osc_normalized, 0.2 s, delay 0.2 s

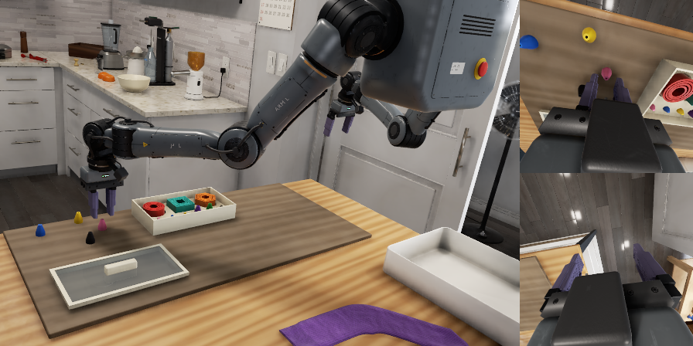R 567 -378 184, 20 -5 -98, 0 -100 5, 94. L 477 582 64, 0 0 -100, -1 -100 0, 32. Base. Camera -602 975 608, 72 -61 -34, -61 -78 11

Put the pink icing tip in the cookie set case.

[0.000, 0.000, 0.000, 0.000, 0.000, 0.000, -1.00, 0.005, 0.002, -0.169, -0.003, -0.013, -0.017, 0.26, 0.000, 0.000, 0.000]
